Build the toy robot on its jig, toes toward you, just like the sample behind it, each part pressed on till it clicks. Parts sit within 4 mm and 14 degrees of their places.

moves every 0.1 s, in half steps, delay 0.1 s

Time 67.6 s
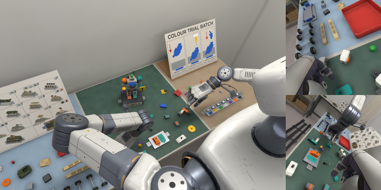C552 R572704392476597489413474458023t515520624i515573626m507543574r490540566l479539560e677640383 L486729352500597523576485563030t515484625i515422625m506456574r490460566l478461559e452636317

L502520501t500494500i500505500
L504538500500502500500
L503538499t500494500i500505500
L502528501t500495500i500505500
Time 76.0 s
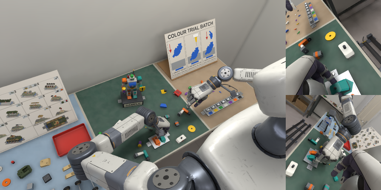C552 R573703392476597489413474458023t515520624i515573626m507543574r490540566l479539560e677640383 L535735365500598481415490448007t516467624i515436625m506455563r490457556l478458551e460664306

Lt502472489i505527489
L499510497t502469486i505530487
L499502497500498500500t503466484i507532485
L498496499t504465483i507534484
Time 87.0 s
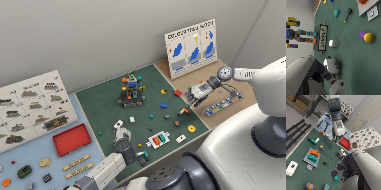C552 R573704392476597489413474458023t515520624i515573626m507543574r490540566l479539560e677640383 L478727353446582520463499407010t515472624i516441625m507455563r490458557l478459551e447657260

L541538506500516500500
L518540501501508498500
L504534500501504498500
L500524500
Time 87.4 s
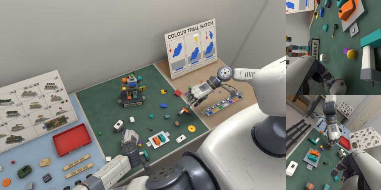C552 R573704392476597489413474458023t515520624i515573626m507543574r490540566l479539560e677640383 L488736355449582528451500413010t515472624i516441625m507455563r490458556l478459551e450663263

L500512500
hold
hold
hold
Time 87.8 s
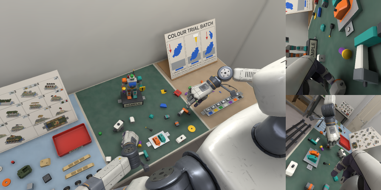C552 R573704392476597489413474458023t515520624i515573626m507543574r490540566l479539560e677640383 L488738355449582528451500413010t515472624i516441625m507455563r490458556l478459551e451664263

Lt502481494i503518493
Lt501500500i500501500
Lt500502500i500498500
Lt500504500i500496500
Lt500508500i499488500m500500502r500501502l500501502
Lt501510500i500485499m500499504r501503503l500501504
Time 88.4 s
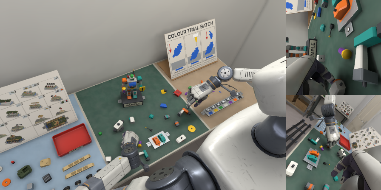C552 R573704392476597489413474458023t515520624i515573626m507543574r490540566l479539560e677640383 L488738355450582528451500413015t515476624i516437626m507455563r490458556l478459551e451664263

Lt500504500i499490500m500500505r500501506l500501503
Li500497500m499500506r500501504l501501505
Lt500498500m499501505r500500503
Lt500498500m500501505r500500502l501501504
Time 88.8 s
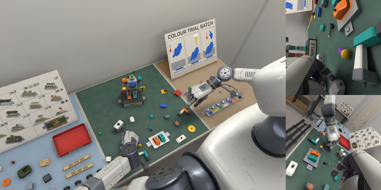C552 R573704392476597489413474458023t515520624i515573626m507543574r490540566l479539560e677640383 L488738355450582528451500413027t515482624i515425626m506455570r490460562l478460556e451664263

Lr500500502l500500502
L500498500r500500502
Lr500500502l500500501
Lr500500502
hold
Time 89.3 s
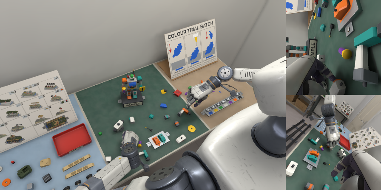C552 R573704392476597489413474458023t515520624i515573626m507543574r490540566l479539560e677640383 L488738355450582528451500413025t515481624i515426626m507456574r490460565l478461560e451664263

hold
R488502493504498500500t500495501i499505500 L503488499
R475504487511494502500 L506472497
R458506480516492505500i500504500 L506454497502504497500
R442510473519490507500 L502444497504510493500
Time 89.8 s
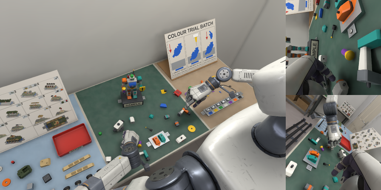C552 R570704391476597492414475456029t515517625i515577626m507543574r490540566l479539560e675641384 L489735355450582528451500413025t515481624i515426626m507456574r490460566l478461560e450663263

R426512463524488507500e454536524 L494446503506518485500
R412514457525486508500e439542529 L482454510510524478500
R404514455527484509500 L475464515511526474500
R398516452526484511500 L471470518509528473500
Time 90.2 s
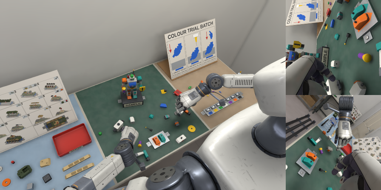C552 R555707384471596505419479445030t515515625i515578626m507543574r490540566l479539560e666649389 L488724356462584538441509420025t515481624i515426626m507456574r490460566l478461560e445653258

R398518449527486514500 L469472521507530472500
R400520453527486514500 L468472523507528472500
R400520453525486513500 L464472525507528472500
R400520453525486513500 L462476524503528472500e479440551
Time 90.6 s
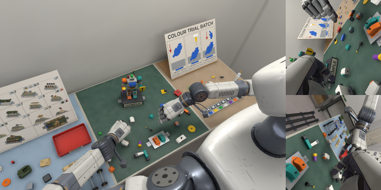C552 R533710374462590520428485432031t515515625i515578626m507543574r490540566l479539560e647663391 L483717360488587548430527434025t515481624i515426626m507456574r490460566l478461560e440640259

R400522453526484515500 L463478527501528470500e487460553
R401524451526484515500 L467480525498528471500
R403526452525484517500 L466478526498528471500
R407528457525484517500 L467478525498528471500
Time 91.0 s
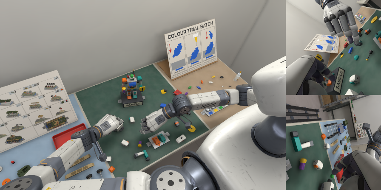C552 R510715364450581531438491422031t515515625i515578626m507543574r490540566l479539560e627674388 L476712366517585550425544450025t515481624i515426626m507456574r490460566l478461560e437631270

R417534463523486516500 L469480526497528473500
R432538466519488516500 L469480526495528474500
R453542477513490513500 L470482527493528473500
R473544486509492508500 L473484526493528473500
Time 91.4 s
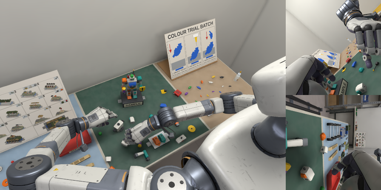C552 R493720357439570537446497416031t515515625i515578626m507543574r490540566l479539560e611681381 L471708370540581543426557463025t515481624i515426626m507456574r490460566l478461560e438632284

R489538496 L478486522491526476500
R498528499502500501500 L483490518492522479500
R502514501 L492494509495514488500
R502506501 L499500502
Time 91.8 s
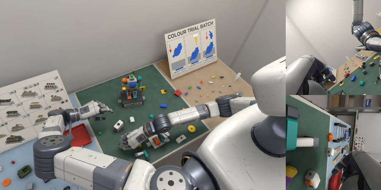C552 R487728354434565538450500414031t515515625i515578626m507543574r490540566l479539560e608683379 L466704375562573528432568473025t515481624i515426626m507456574r490460566l478461560e444639301

hold
hold
R500520500500498500500t500507500i500495500 L500500500
R501538503502496501500
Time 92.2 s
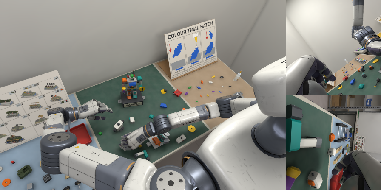C552 R488729354434565538449500414031t515515625i515578626m507543574r490540566l479539560e608683378 L465704375566571525433570475025t515481624i515426626m507456574r490460566l478461560e446641303

R501540503t500507500i500495500
R500528500t500506500i500495500
R501518498t500505500i500495500
R500510500t500505500i500494500
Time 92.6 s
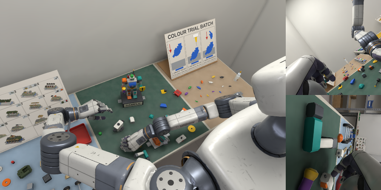C552 R488736354433564538451500413019t515523625i515572626m507543574r490540566l479539560e607683378 L465704375565571525433570475025t515481624i515426626m507456574r490460566l478461560e446640303

R500504500t500506500i500494500
Rt500506500i500494500
Rt500505500i500494500
Rt501507498i501493498
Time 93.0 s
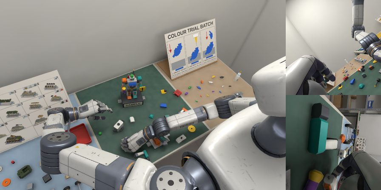C552 R488738354433564538451500413010t515529625i515566626m507543574r490540566l479539560e606683378 L465704375565571525433570475025t515481624i515426626m507456574r490460566l478461560e446640303

Rt502521492i503480492m500500498r500501498l500501498
Rt504533485i506469485m500500497r500500497l501500497
Rt504536483i506466483m500500497r500500497l501500497
Rm500500497r500500497l501501497
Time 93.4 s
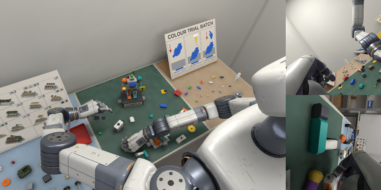C552 R488738354433564538451500413007t515531624i515563625m507544572r490540564l479539558e606683378 L465704375565571525433570475025t515481624i515426626m507456574r490460566l478461560e446640303

Rm500500497r500500497l501500498
Ri506466483m500500497r500500497l500500498
R500498500m500500497r500500497l500500498
R500488500
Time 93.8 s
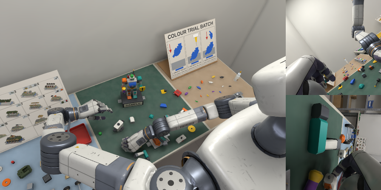C552 R488738354433564538451500413007t515532624i516564625m507544569r490540561l479539555e606683378 L465704375565571525433570475025t515481624i515426626m507456574r490460566l478461560e446640303

R500474500498500499500m500500497r500501497l500501498
R502456501495504497500
R503446502491508495500m500500497l500501498
R509454501482514492500m500501498r499501499
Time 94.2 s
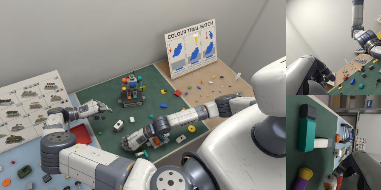C552 R488732354434566537450499413007t515532624i515563625m507544565r491541557l479540552e607682379 L465704375565571525433570475025t515481624i515426626m507456574r490460566l478461560e446640303

R514466504475522487500
R519478504473524486500
R519484504473526486500m500501499r500502499l500501500
R519488504473526486500
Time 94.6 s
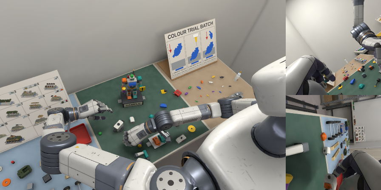C552 R491725355445576534438491422007t515532624i515563625m507545563r490541557l478541551e610684377 L465704375565571525433570475025t515481624i515426626m507456574r490460566l478461560e446640303

R519488504475526487500
R520490505474526489500
R520492505474528489500
R522492506476528490500
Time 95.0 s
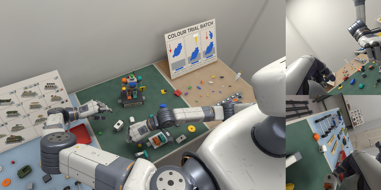C552 R496723355459587527423483438008t515532624i515563625m507546562r490543556l478542551e614687373 L465704375565571525433570475025t515481624i515426626m507456574r490460566l478461560e446640303

R523492504476528490500e518520466
R523494504476530490500e519518465
R522494506476530493500e517516468
R522494506476530493500
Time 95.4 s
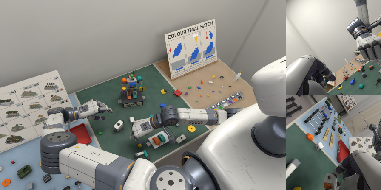C552 R501722356469593519412479457008t515532624i515563625m507546562r490543556l478542551e617691366 L465704375565571525433570475025t515481624i515426626m507456574r490460566l478461560e446640303

R524498507476530493500
R525496505477530496500
R526498506477530496500
R525496505476530497500
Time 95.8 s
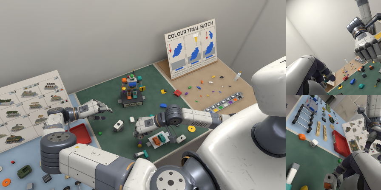C552 R507721357477597506404478485008t515532624i515563625m507546562r490543556l478542551e621694360 L465704375565571525433570475025t515481624i515426626m507456574r490460566l478461560e446640303

R524498507478532498500
R525498505478532498500
R525498505478532498500
R525498505477530500500
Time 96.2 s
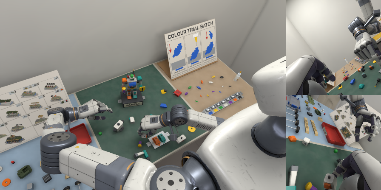C552 R512720358478597494403479511008t515532624i515563625m507546562r490543556l478542551e626697352 L465704375565571525433570475025t515481624i515426626m507456574r490460566l478461560e446640303

R525500505478530501500
R526502506478532501500
R525502505477532503500
R525502505476532505500
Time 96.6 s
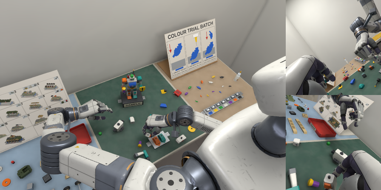C552 R518720359475595483409483537008t515532624i515563625m507546562r490543556l478542551e630698343 L465704375565571525433570475025t515481624i515426626m507456574r490460566l478461560e446640303

R525502505478532506500
R523502504478532506500
R523502504478530506500
R523504504479530508500
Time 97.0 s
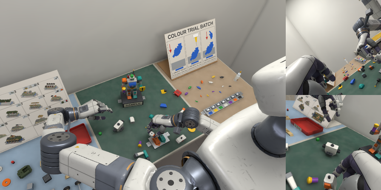C552 R523720360466590474421488560008t515532624i515563625m507546562r490543556l478542551e635699332 L465704375565571525433570475025t515481624i515426626m507456574r490460566l478461560e446640303

R523508504479530508500e522494455
R521510503478530510500e527492467
R521514503479530511500e521492464
R516524500483526509500e514494460
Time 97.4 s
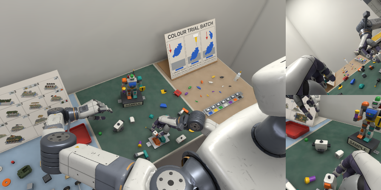C552 R527721361454583468437494577008t515532624i515563625m507546562r490543556l478542551e639698323 L465704375565571525433570475025t515481624i515426626m507456574r490460566l478461560e446640303

R512532500487520506500e514494473
R504532500491510504500
R502526501
R500514500
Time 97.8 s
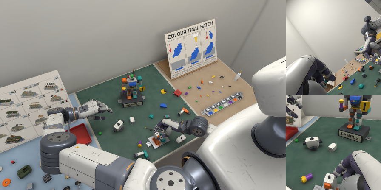C552 R529727361445577467449500586008t515532624i515563625m507546562r490543556l478542551e642697317 L465704375565571525433570475025t515481624i515426626m507456574r490460566l478461560e446640303

R500504500
hold
hold
R501504498502502504500
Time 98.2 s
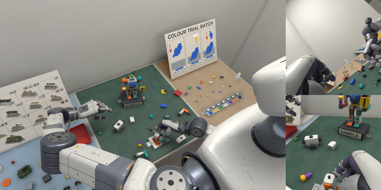C552 R529729361445576467449500586008t515532624i515563625m507546562r490543556l478542551e642697317 L465704375565571525433570475025t515481624i515426626m507456574r490460566l478461560e446640303

R501506498506504506500
R501506498504502505500
R498504499
R500506500
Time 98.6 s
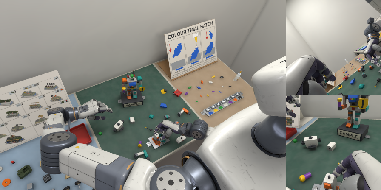C552 R529729361442576470451497587008t515532624i515563625m507546562r490543556l478542551e643696315 L465704375565571525433570475025t515481624i515426626m507456574r490460566l478461560e446640303

R500506500
R500506500
R500506500
hold
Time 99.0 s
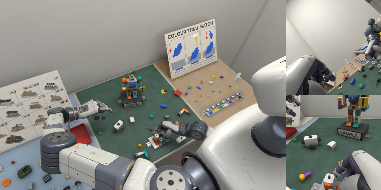C552 R529731361442576470450497587008t515532624i515563625m507546562r490543556l478542551e643696315 L465704375565571525433570475025t515481624i515426626m507456574r490460566l478461560e446640303

hold
hold
R500506500
R500512500500498500500
R500516500
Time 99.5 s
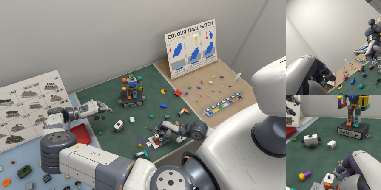C552 R529731361442575470450497587008t515532624i515563625m507546562r490543556l478542551e643696316 L465704375565571525433570475025t515481624i515426626m507456574r490460566l478461560e446640303

R500518500
R500518500499498497500
hold
R500508500499502497500
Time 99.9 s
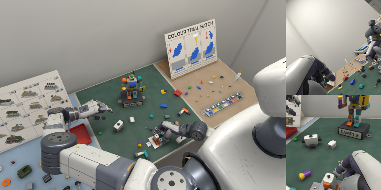C552 R529732361441575469449496586008t516532624i515563625m507546562r490543556l478542551e644696317 L466704375565571525433570475025t515481624i515426626m507456574r490460566l478461560e446640303

R501500498499504497500
R498496499
R498494499
R500494500
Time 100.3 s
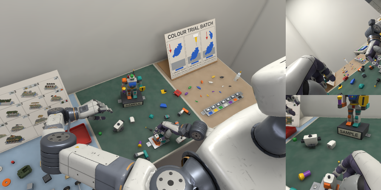C552 R529732361442576470450497587008t515532624i515563625m507546562r490543556l478542551e643696315 L465704375566571525433570475025t515481624i515426626m507456574r490460566l478461560e446640303

R500494500
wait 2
R500496500t502519494i503482494
R500498500t501500500i500499500
Rt500498500i500502500
R500500500t500496500i500504500
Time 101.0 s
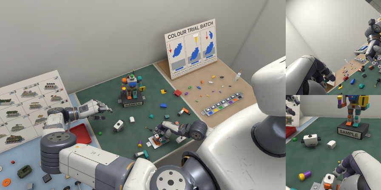C552 R529731361442576470451497587009t514531624i515564625m507546562r490543556l478542551e643696315 L465704375565571525433570475025t515481624i515426626m507456574r490460566l478461560e446640303

Rt500489500i500510500m500500502r500499502l500499501
Rt501489500i500510500m500498507r500497503l501498505
Rt501494500i500504500m500498507r500499505l500499503
Rm499499508r500499503l501498504
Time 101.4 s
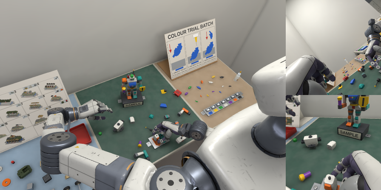C552 R529731361442575470451497587023t514521625i515573625m507545565r490542558l478541553e643696315 L465704375565571525433570475025t515481624i515426626m507456574r490460566l478461560e446640303

Rt500501500m499500505l501498503
R503502499t500501500m500500504r500499505
Rm500500502l500500502
Rr500500504
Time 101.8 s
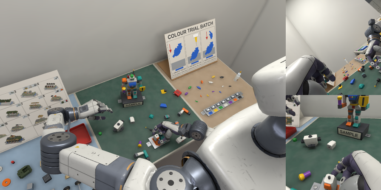C552 R529731361442576470451497587024t515520625i515573625m506543573r490540562l479538557e643696315 L465704375565571525433570475025t515481624i515426626m507456574r490460566l478461560e446640303

Rl500500501
Rl500500501
R502494501l500500501 L506502501502500504500t500501500i500499500
R509484505 L516506505506498513500
R518470508 L525512508509496524500
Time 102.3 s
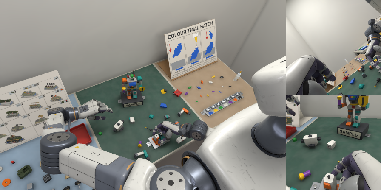C552 R529731361442576470451497587023t515520625i515573625m506543574r490540566l478539559e643696315 L466704375565572525432570476025t515481624i515426626m507456574r490460566l478461560e445640303

R527454514500498500500 L536516510512496530500t500501500
R533448519504490498500 L542518511514496531500
R538448527509478493500 L544522512516494532500
R538456530512470491500 L545524515515494534500
